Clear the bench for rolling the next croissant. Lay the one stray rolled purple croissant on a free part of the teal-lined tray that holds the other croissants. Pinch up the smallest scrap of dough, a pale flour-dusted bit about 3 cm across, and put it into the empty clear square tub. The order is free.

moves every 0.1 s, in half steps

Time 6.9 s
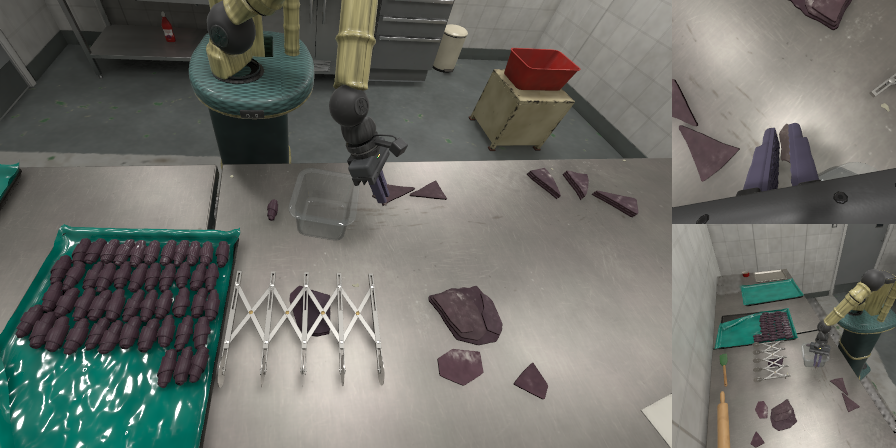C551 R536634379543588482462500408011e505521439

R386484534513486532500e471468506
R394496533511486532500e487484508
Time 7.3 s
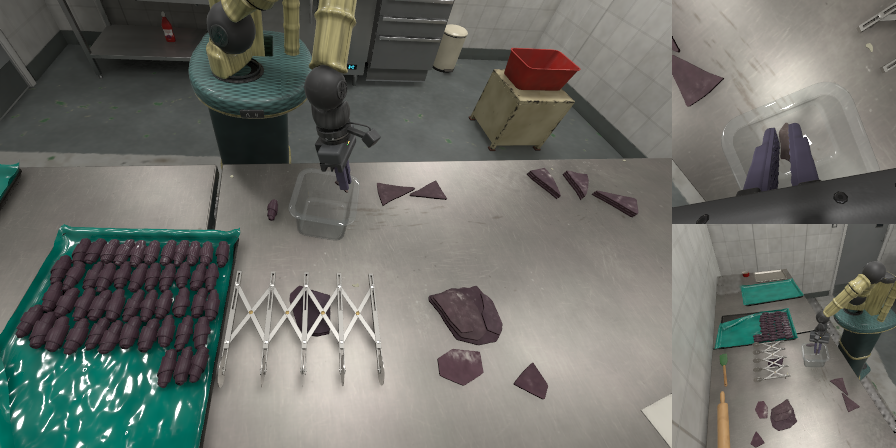C551 R515633385525597492471500404011e501516441

R479518507
R493506503501498504500
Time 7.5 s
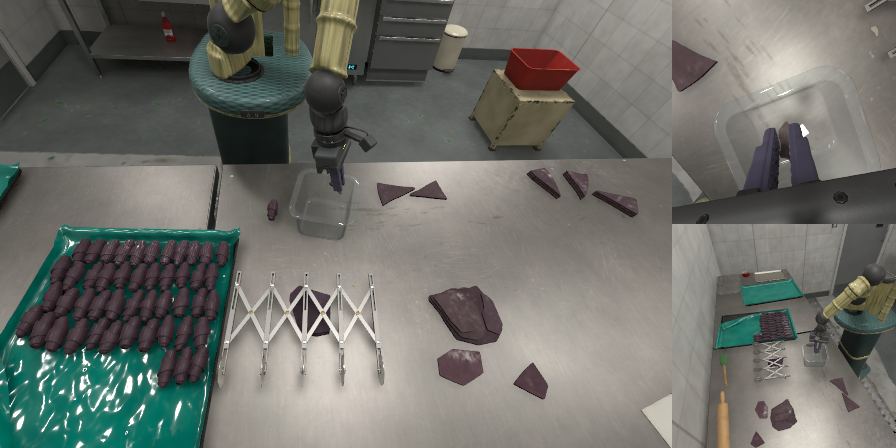C551 R512635386520598494472500404011e502517440

hold
hold
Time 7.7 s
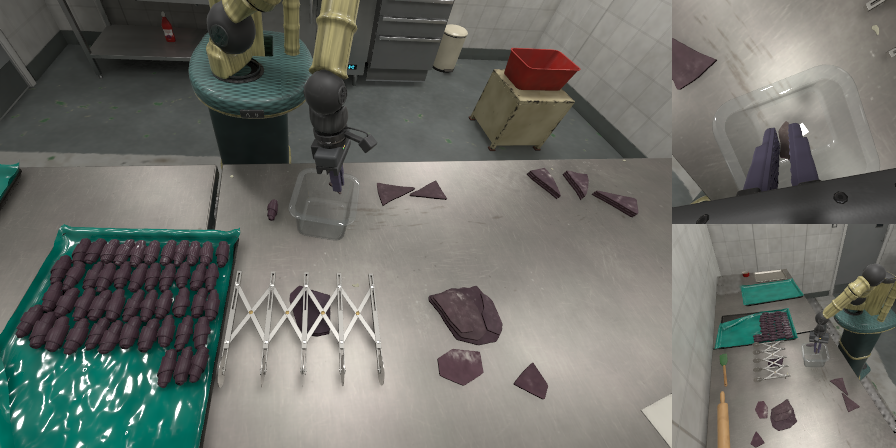C551 R512635386520598494473500404011e503517440

R498522500
R496546497
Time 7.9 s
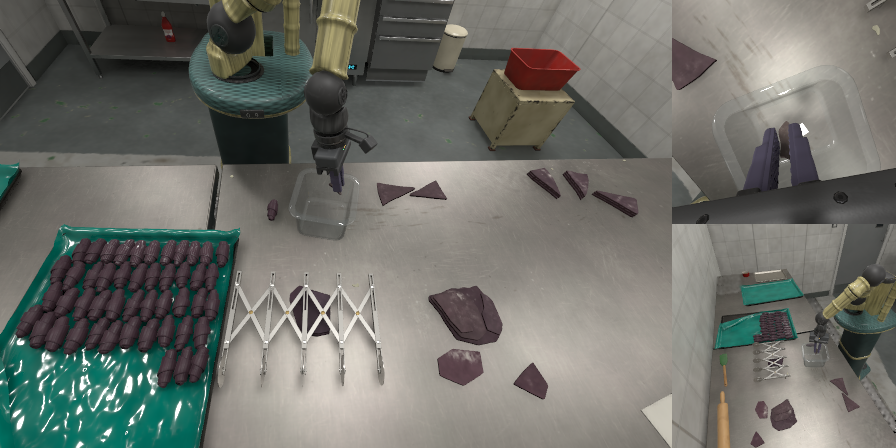C551 R512637386520598494473500404011e503518439

R495572495
R497586495e530562448
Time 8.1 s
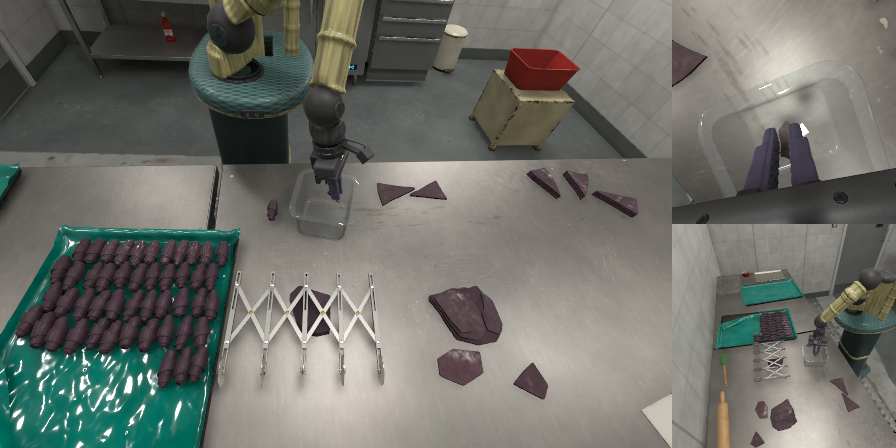C551 R512644385520598495473500404011e505523435

R497592495e532570450
R496582497e526566457
